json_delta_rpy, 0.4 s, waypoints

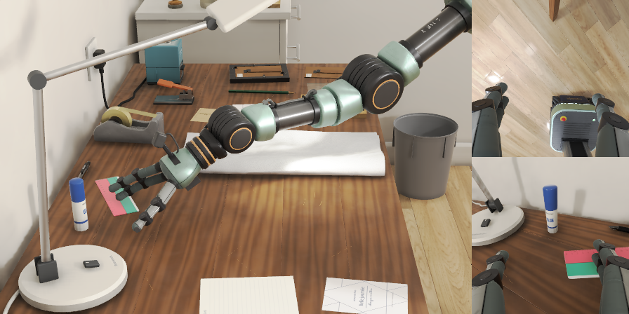R 831 -466 748, 83 -28 -49, -33 -94 -3, 126, tips 0 -75 146, 12 74 147, -12 74 146. L 544 237 638, 0 0 -100, 0 -100 0, 126, tips 0 75 145, 12 -74 147, -12 -74 147. Camera 1500 615 1429, -59 -69 -42, -75 66 -2

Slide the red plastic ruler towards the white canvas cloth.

{"right": {"position": {"x": -5.0, "y": 7.5, "z": -5.7}, "rotation": {"roll": 1.0, "pitch": 2.6, "yaw": 0.0}, "thumb": {"thumb_x": 0.0, "thumb_y": 0.7, "thumb_z": 0.3}, "index": {"index_x": 0.0, "index_y": -0.2, "index_z": 0.1}, "middle": {"middle_x": 0.0, "middle_y": 0.5, "middle_z": -0.5}}, "left": {"position": {"x": 0.0, "y": 0.0, "z": -0.1}, "rotation": {"roll": 0.0, "pitch": -0.1, "yaw": 0.0}}}
